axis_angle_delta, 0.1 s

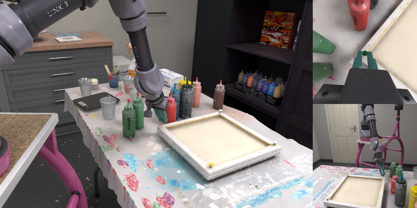R 674 441 91, 26 46 -85, 87 -49 0, 13. Camera 595 -552 597, 5 91 -40, 100 -4 3

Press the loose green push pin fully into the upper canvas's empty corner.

position: 0.0 -0.1 -0.1; rotation: 0.74 -0.67 0.10 0.7; gripper: 0.0
